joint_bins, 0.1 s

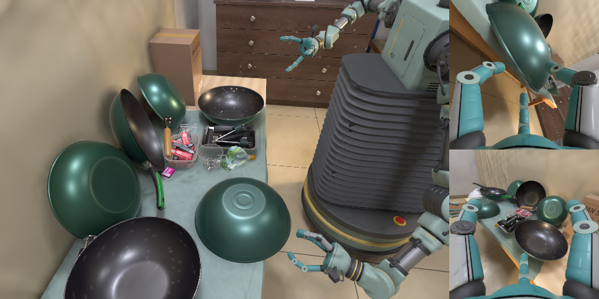R joints 11 89 -48 129 60 27 101, 419 -259 308, 71 71 -7, 64 -68 -35, 142, tips 0 -82 147, 71 41 147, -71 41 147. L joints -7 36 4 43 -41 82 -158, 395 481 10, 92 -39 4, -4 2 100, 75, tips 0 47 146, 38 -22 146, -38 -22 146. Torso joints 116. Camera 565 949 763, 10 -75 -65, -99 -13 0

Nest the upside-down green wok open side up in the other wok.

128 128 128 128 128 128 128 255 128 128 128 128 128 128 128 128 128 128 128 128 128 128 128 128 152 128 128 128 128 128 128 128 128 128 128
